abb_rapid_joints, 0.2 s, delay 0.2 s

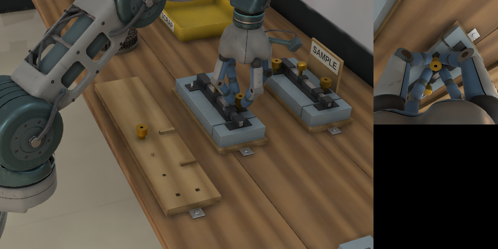R joints 15 -47 46 58 -1 76 -163, 643 226 59, 0 0 -100, -96 -27 0, 26, tips 0 -22 157, 22 0 158, 0 23 157, -23 0 158. Torso joints 508. Base. Camera 335 -836 730, 15 81 -57, 99 -16 3
MoveAbsJ [14.6,-46.7,46.4,57.9,-0.8,75.9,-162.7], vmax, fine, tool0;
g_MoveTo 25.9;
Set_thumb [0.0,-22.3,157.3];
Set_index [22.3,0.0,157.6];
Set_middle [0.0,22.6,157.2];
Set_ring [-22.8,0.0,157.9];
Set_torso [507.8];
Set_base [0.0,0.0,0.0];

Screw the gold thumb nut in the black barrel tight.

MoveAbsJ [14.8,-47.0,46.5,57.7,-1.0,76.0,-144.4], vmax, fine, tool0;
g_MoveTo 16.8;
Set_thumb [0.0,-17.3,157.3];
Set_index [17.3,0.0,157.6];
Set_middle [0.0,18.6,157.2];
Set_ring [-16.8,0.0,157.9];
Set_torso [506.9];
